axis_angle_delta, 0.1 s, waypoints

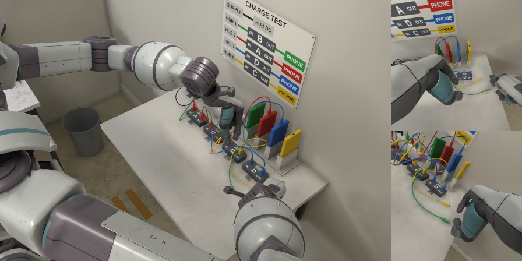R 632 -338 865, 10 3 -99, 96 24 10, 7, tips 24 38 133, 26 78 135, 9 54 93. L 628 -147 1029, -21 -40 -89, -92 -24 32, 11, tips 22 -36 153, 23 -79 155, 9 -54 93. Base. Camera 73 -696 1882, 41 55 -73, 80 -60 0

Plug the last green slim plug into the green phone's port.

right position: 0.3 0.7 -1.5; rotation: -0.26 0.97 0.00 5.7; gripper: 0.7; index: 0.0 0.0 0.0; middle: 0.0 0.0 0.0
left position: -0.2 -0.6 -1.4; rotation: -0.71 0.47 0.53 9.4; gripper: 0.8; thumb: 0.0 0.0 0.1; index: 0.0 -0.1 0.0; middle: 0.0 0.0 0.0
base: 0.0 0.0 0.0
